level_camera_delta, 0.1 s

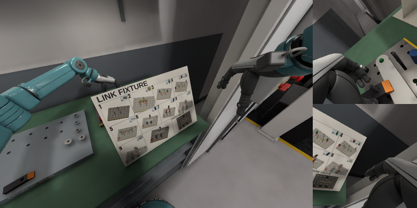R 217 198 237, 0 100 0, 3 0 100, 96, tips 15 -12 123, 21 106 124, 4 106 125. L -264 392 502, 0 100 1, -73 1 -68, 36, tips 15 -22 124, 21 -72 126, 4 -72 126. Base. Camera 476, 0 69 72, 100 0 0

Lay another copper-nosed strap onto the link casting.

L500475500500500500501t500500500i500500500m500500500 B500500500
